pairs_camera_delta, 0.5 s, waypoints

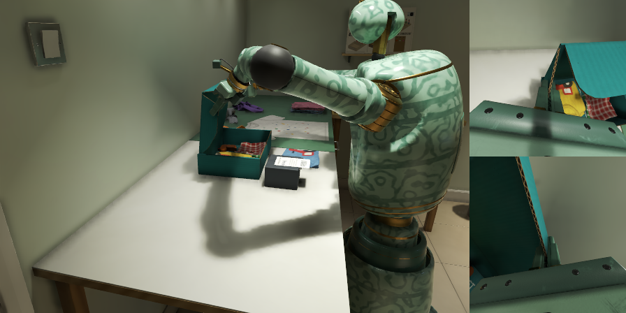R -41 -277 1210, -96 3 27, -12 -93 -35, 2. L -67 -151 1056, -56 59 57, 52 -29 81, 2. Base. Camera 1266, 0 -93 -37

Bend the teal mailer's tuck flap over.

R: position x=+1 y=+5 z=+0 rotation rx=+3.0 ry=-3.2 rz=+7.7 grip=-2 | L: position x=+0 y=+0 z=+0 rotation rx=+0.1 ry=+0.3 rz=-0.4 grip=-2 | base forward=+0 left=+0 turn_left=+0.0
